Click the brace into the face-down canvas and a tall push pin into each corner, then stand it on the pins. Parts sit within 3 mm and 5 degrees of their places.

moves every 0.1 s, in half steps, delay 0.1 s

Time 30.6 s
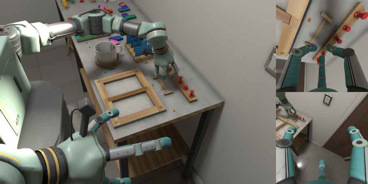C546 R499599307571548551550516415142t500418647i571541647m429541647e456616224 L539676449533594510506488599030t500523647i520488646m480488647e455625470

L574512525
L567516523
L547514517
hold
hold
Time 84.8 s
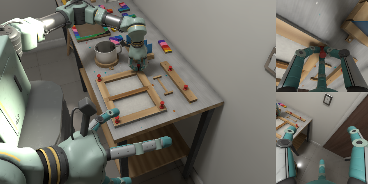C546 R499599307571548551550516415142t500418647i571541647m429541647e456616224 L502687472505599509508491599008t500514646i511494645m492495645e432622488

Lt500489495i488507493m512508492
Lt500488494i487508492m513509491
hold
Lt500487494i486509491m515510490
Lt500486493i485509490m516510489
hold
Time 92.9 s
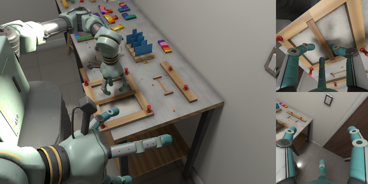C546 R500599309570548554553516417142t500418647i571541647m429541647e461616223 L473677425500600499457501590045t500531647i526485646m474485647e432628481

B489474544
B488470551
B486465559
B485461566
B484458572
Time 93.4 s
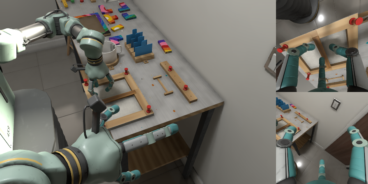C546 R503599313559548565567516428142t500418647i571541647m429541647e482616222 L456677423500600499441501581045t500531647i526485646m474485647e403628470

B484456576
B483453579
B482451582
B481450584
B481450585
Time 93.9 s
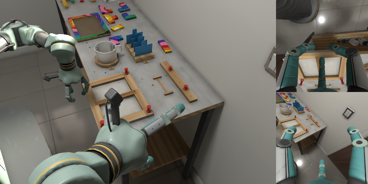C546 R507599321538548579585516450142t500418647i571541647m429541647e513616228 L431677413500600499421500561045t500531647i526485646m474485647e366628443

B482450585
B482451584
B483452581
B483454577
B484457573
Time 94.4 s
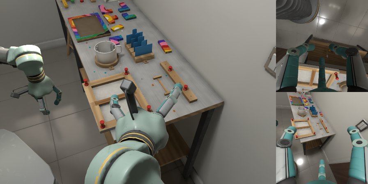C546 R508599331512548587596516478142t500418647i571541647m429541647e541616244 L408677395500600499406500535045t500531647i526485646m474485647e338628405

B485460567
B486464561
B487468554
B489473547
B491478538
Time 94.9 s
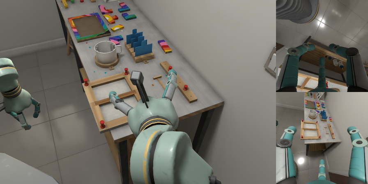C546 R508599338492548588599516500142t500418647i571541647m429541647e558616260 L395677378500600500401500512045t500531647i526485646m474485647e325628374

B493483529
B495488520
B498494511
hold
hold
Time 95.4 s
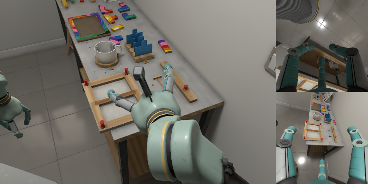C546 R507599340485548587598516508142t500418647i571541647m429541647e563616265 L392677372500600500400500504045t500531647i526485646m474485647e322628364

hold
hold
hold
L506498503502498493500t500502500i502499500m498499500
L514502512502496487500
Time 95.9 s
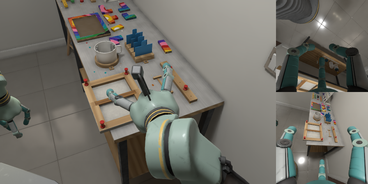C546 R506599341485548587598516508142t500418647i571541647m429541647e562616265 L391677372500600499400500504045t500531647i526485646m474485647e322628364

L524506521504494478500t500502500
L533508527506492471500
L542510535508488461500
L546510539509486457500
L552512542509486454500
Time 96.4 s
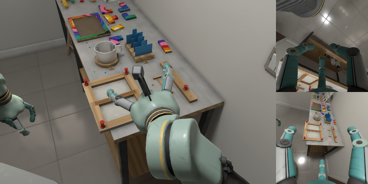C546 R507599341485548587598516508142t500418647i571541647m429541647e562616265 L398678377517598503401517500049t500533647i528484646m472484647e320635361

L553512544510486451500
L553512544510486451500
L553512544510486451500
L553512544510486451500
L553514544510486451500
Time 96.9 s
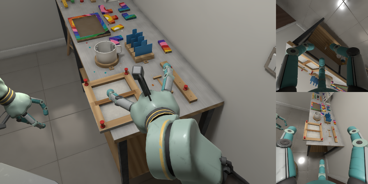C546 R506599341485548587598516508142t500418647i571541647m429541647e562616265 L409681385546588511412547493050t500533647i528484646m472484647e318647354

L556514544511486450500
L555514542511486450500
L555514542510486451500
L555514542510486451500
L554514545510486451500
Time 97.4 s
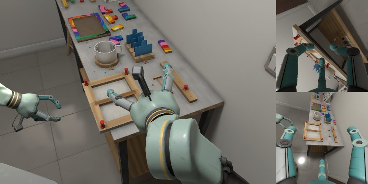C546 R506599341485548587598516508142t500418647i571541647m429541647e562616265 L421683394570568521432573490050t500533647i528484646m472484647e321662346

L554516545510484451500
L556516544510484451500e552576459
L555516542511484452500
L552516539509486454500
L548514538511486458500
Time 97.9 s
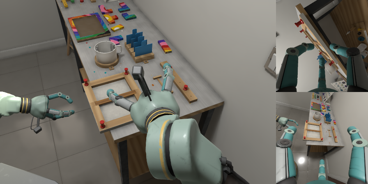C546 R507599341485548587598516508142t500418647i571541647m429541647e562616265 L432686403586541532460591490050t500533647i528484646m472484647e331676338

L539512532507488464500
L531508526507490472500
L519504515
L510500508502496490500
hold
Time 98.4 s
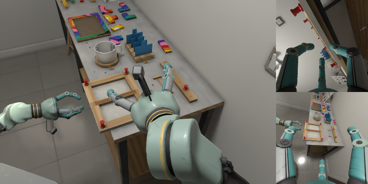C546 R507599341485548587598516508142t500418647i571541647m429541647e562616265 L439688409590522538480598492050t500533647i528484646m472484647e339683335

hold
hold
hold
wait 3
L507510507
L516524515500502500500
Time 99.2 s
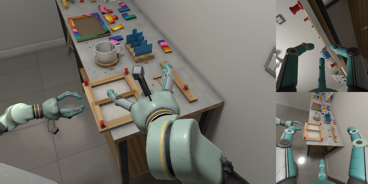C546 R507599341485548587598516508142t500418647i571541647m429541647e562616265 L440688409590521539481598492050t500533647i528484646m472484647e340683334

L526532523
L534532526
L538522525
L541514522t500496500i497502500m504502500
L543504521t500495500i496502500
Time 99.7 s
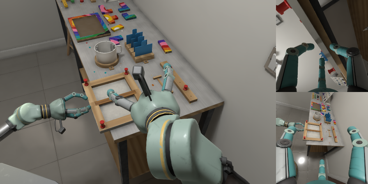C546 R507599341485548587598516508142t500418647i571541647m429541647e562616265 L446694414590520538481598492048t500532647i528484646m472484647e348684337

L540502518t500495500i496502500m504503500
L529498511t500495500i496502500m504503500
L517498507t500495500i496503500m504503500
Lt500495500i496503500m504502500
Lt500495500i496503500m505502500
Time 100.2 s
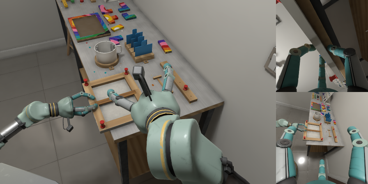C546 R507599341485548587598516508142t500418647i571541647m429541647e562616265 L452694417590521538481598492033t500524647i522487647m478488647e353683340

Lt500495500i496502500m505503500
Lt500495500i496503500m505503500
Lt500500499i495503500m505504500
Lt500501499m505504499
Li495504499m506505499
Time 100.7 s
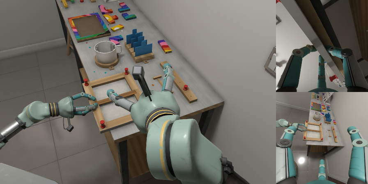C546 R507599341485548587598516508142t500418647i571541647m429541647e562616265 L452694417590521538481598492025t500522647i517489647m484489648e354683340

Li499502499m506505499
hold
Lm506505499
L497496497m506506499
L500478497m506506498
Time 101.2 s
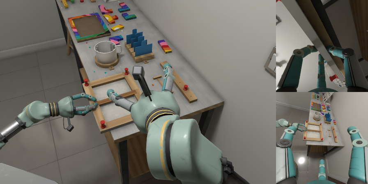C546 R507599341485548587598516508142t500418647i571541647m429541647e562616265 L452694417590520538481598492022t500522646i517489647m488490648e354683340

L502454496t500500501m507507498
L504430496m507507498
L504412496500502500500t500490496i490506495m511508493
L507412493498502507500t500472485i471517479m528518474
L506414492495504512500t500459472i460523459m538524452
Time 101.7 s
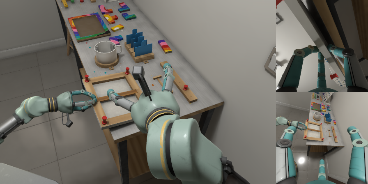C546 R507599341485548587598516508142t500418647i571541647m429541647e562616265 L453683416590522538480598492010t500523647i509494643m498495645e352680343

L506412492492506524500t500458468i462522456m537526447
L508404490488508535500t500459469i463523457m537526448
L509392489487510542500t500460471i463523458e502388601
L509382489485510546500
L509380486483512547500t500460471
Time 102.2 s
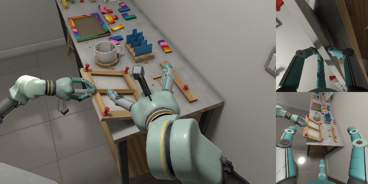C546 R507599341485548587598516508142t500418647i571541647m429541647e562616265 L455666414585543530459590486009t500521645i508493642m499494644e351665358

L511382485483512547500
L514380482485512549500
L518380481486512547500
L518388481489514548500
L518402481489514548500
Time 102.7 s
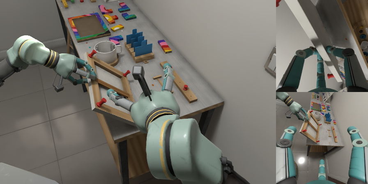C546 R507599341485548587598516508142t500418647i571541647m429541647e562616265 L458645411568571518431571482009t500520645i508493642m499493644e360634375

L518412481489514548500
L519416480489514548500
L519420480491514546500
L521424478494514544500
L519434480494512538500
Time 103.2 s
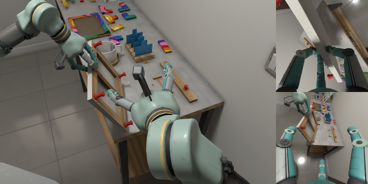C546 R507599341485548587598516508142t500418647i571541647m429541647e562615265 L462631408543590507411544486009t500520645i508493642m499493644e376606378

L517446480498516531500
L509464486510540520500
L503478492522570512500
L499490496534604507500
L496492498542626505500
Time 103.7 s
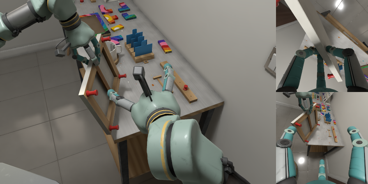C546 R507599341485548587598516508142t500418647i571541647m429541647e562615265 L464625405531595504406530517009t500520645i508493642m499493644e385592375

L497496497547640504500
L497494497548646505500
L497496497548650505500
L496496498548650505500
L496496498548650505500
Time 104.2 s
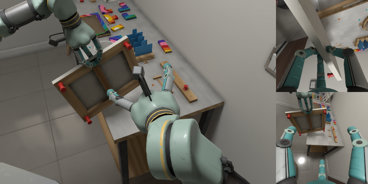C546 R507599341485548587598516508142t500418647i571541647m429541647e562615265 L464625405531595503462509592009t500520645i508493642m499493644e385589374

L496494498549650504500
L496496498549650504500
L494496497549650504500
L496496496551650505500
L497496497549650504500
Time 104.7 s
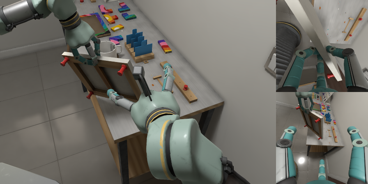C546 R507599341485548587598516508142t500418647i571541647m429541647e562615265 L464625405531595503555479581009t500520645i508493642m499493644e384585374

L497496497548642505500
L496496498541626503500e501500499
L484510501533588497500
L476526506522548486500
L478542514514516474500
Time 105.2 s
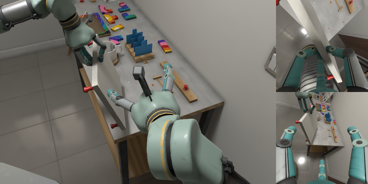C546 R507599341485548587598516508142t500418647i571541647m429541647e562615265 L463626406533594504593467515009t500520645i508493642m499494644e380586375

L490552522510498464500
L503558527509490457500
L513562529509486454500
L517564531510486451500
L517566531510484448500
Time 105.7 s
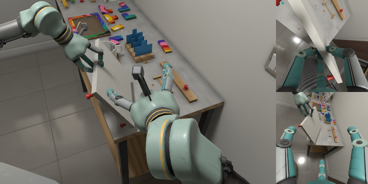C546 R507599341485548587598516508142t500418647i571541647m429541647e562615265 L464638411555582512581443516009t500520645i508493642m499494644e368604378

L515570532511486447500
L515574532513486448500
L515578532514486450500
L518580532515486448500
L518584529517486450500
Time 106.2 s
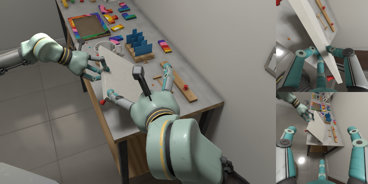C546 R507599341485548587598516508142t500418647i571541647m429541647e562615265 L469652418577559524557419517009t500520645i508493642m499494644e360629376

L518584529517486450500
L513576526517486453500
L510568520515488457500
L502562514513490467500
L495562507
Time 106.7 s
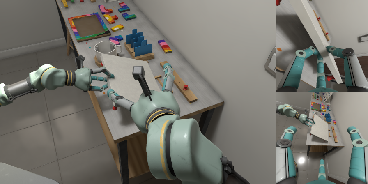C546 R507599341485548587598516508142t500418647i571541647m429541647e562615265 L472667424588533535530405512009t500521645i508493642m499494644e360652368

L487564501
L483564493503498494500
L482562492
L482558489
L483552491501500499500
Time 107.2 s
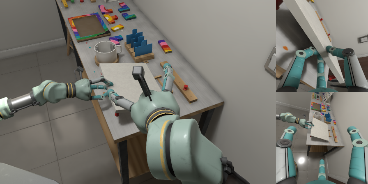C546 R507599341485548587598516508142t500418647i571541647m429541647e562615265 L470678424589527537525404511009t500520645i508493642m499493644e359660363

L486548491
L486544494m537528447
L488542495i464525457
L490530495t500462473
Lt500463473m537529446
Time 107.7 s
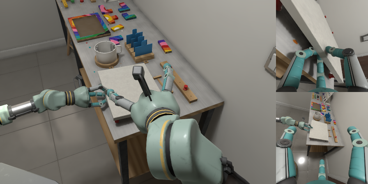C546 R507599341485548587598516508142t500418647i571541647m429541647e562616265 L468687423589526537524403510010t500518644i507491643m499492645e358663361

Li464526456
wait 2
L496500498t500464475i464525457m537529447
Lt500473484i472520472m528524465
Lt500494498i496506495m502508492
Lt500511503i516494503m478495501
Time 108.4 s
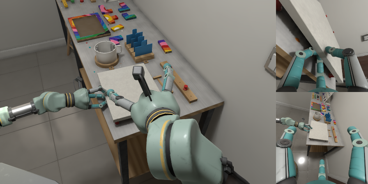C546 R507599341485548587598516508142t500418647i571541647m429541647e562616265 L468688423589526537524403510011t500518643i507490643m498491646e358664360

Lt500514503i518493503m475493501
L496496498t500513503i520493504m475491502
L489494494t500506501i511497502m486495501
L479494489t500501500i504500500m496499500
L471494486t500498500i500501500m501501500
